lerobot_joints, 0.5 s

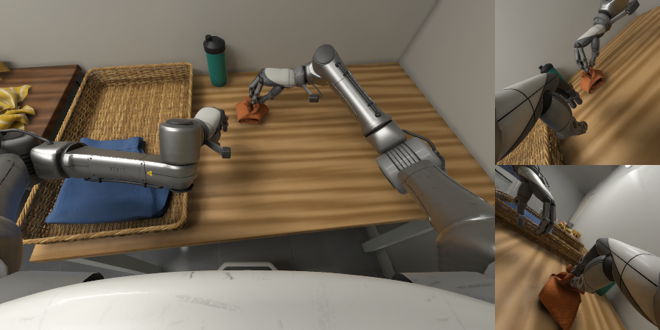R joints 45 28 -28 81 100 -63 -56, 694 -26 859, 6 53 -85, 8 85 53, 0, tips 17 40 135, 24 55 136, 6 55 136, -11 51 132. L joints 49 48 -79 135 2 -84 88, 535 84 863, 25 -5 -97, -95 19 -26, 38, tips 14 -23 134, 25 -77 135, 7 -78 135, -11 -78 132. Torso joints 678. Base. Head 0 58. Camera 125 0 1361, 53 0 -85, 0 -100 0
{"right_j1.pos": 44.9, "right_j2.pos": 27.8, "right_j3.pos": -27.6, "right_j4.pos": 80.6, "right_j5.pos": 99.5, "right_j6.pos": -62.6, "right_j7.pos": -56.5, "right_grip.pos": 0, "right_thumb_x.pos": 16.7, "right_thumb_y.pos": 40.2, "right_thumb_z.pos": 135.2, "right_index_x.pos": 24.4, "right_index_y.pos": 54.8, "right_index_z.pos": 135.9, "right_middle_x.pos": 5.9, "right_middle_y.pos": 55.2, "right_middle_z.pos": 136.5, "right_ring_x.pos": -11.0, "right_ring_y.pos": 51.4, "right_ring_z.pos": 131.8, "left_j1.pos": 48.7, "left_j2.pos": 48.5, "left_j3.pos": -79.3, "left_j4.pos": 135.3, "left_j5.pos": 2.2, "left_j6.pos": -84.2, "left_j7.pos": 88.0, "left_grip.pos": 37, "left_thumb_x.pos": 14.1, "left_thumb_y.pos": -23.5, "left_thumb_z.pos": 133.8, "left_index_x.pos": 24.5, "left_index_y.pos": -77.5, "left_index_z.pos": 135.4, "left_middle_x.pos": 6.6, "left_middle_y.pos": -78.0, "left_middle_z.pos": 135.5, "left_ring_x.pos": -11.4, "left_ring_y.pos": -78.0, "left_ring_z.pos": 131.8, "t1.pos": 677.6, "forward.pos": 0.0, "left.pos": 0.0, "turn_left.pos": 0.0, "pan.pos": 0.1, "tilt.pos": 58.1}

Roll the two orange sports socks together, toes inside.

{"right_j1.pos": 42.3, "right_j2.pos": 27.3, "right_j3.pos": -25.3, "right_j4.pos": 78.4, "right_j5.pos": 101.9, "right_j6.pos": -62.5, "right_j7.pos": -61.1, "right_grip.pos": 0, "right_thumb_x.pos": 18.7, "right_thumb_y.pos": 60.9, "right_thumb_z.pos": 127.2, "right_index_x.pos": 21.8, "right_index_y.pos": 42.2, "right_index_z.pos": 131.2, "right_middle_x.pos": 5.6, "right_middle_y.pos": 47.7, "right_middle_z.pos": 132.8, "right_ring_x.pos": -11.0, "right_ring_y.pos": 51.3, "right_ring_z.pos": 131.8, "left_j1.pos": 48.7, "left_j2.pos": 48.5, "left_j3.pos": -79.4, "left_j4.pos": 135.3, "left_j5.pos": 2.2, "left_j6.pos": -84.2, "left_j7.pos": 88.0, "left_grip.pos": 37, "left_thumb_x.pos": 13.7, "left_thumb_y.pos": -23.1, "left_thumb_z.pos": 133.9, "left_index_x.pos": 24.9, "left_index_y.pos": -77.9, "left_index_z.pos": 135.1, "left_middle_x.pos": 6.3, "left_middle_y.pos": -77.3, "left_middle_z.pos": 135.0, "left_ring_x.pos": -11.4, "left_ring_y.pos": -77.6, "left_ring_z.pos": 131.6, "t1.pos": 677.5, "forward.pos": 0.0, "left.pos": 0.1, "turn_left.pos": 0.0, "pan.pos": 0.1, "tilt.pos": 58.0}
